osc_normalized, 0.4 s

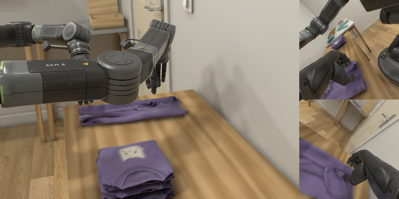R 602 75 73, 0 0 -100, 23 97 0, 36, tips 15 21 124, 21 72 125, 4 72 125, -12 73 122, -28 74 109. L 373 98 70, -3 -17 -98, 16 97 -17, 35, tips 15 -22 124, 21 -72 125, 4 -72 125, -12 -72 122, -28 -74 109. Base. Camera 147 -993 489, 36 86 -37, 91 -40 -5

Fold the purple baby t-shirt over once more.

[0.003, 0.002, 0.085, -0.001, 0.001, -0.018, 0.25, 0.000, 0.000, 0.000, 0.000, 0.000, 0.000, 0.000, 0.000, 0.000, 0.000, 0.000, 0.000, 0.000, 0.000, 0.000, 0.001, 0.011, 0.092, 0.108, -0.017, 0.000, 0.27, 0.000, 0.000, 0.000, 0.000, 0.000, 0.000, 0.000, 0.000, 0.000, 0.000, 0.000, 0.000, 0.000, 0.000, 0.000, 0.000, 0.000, 0.000]
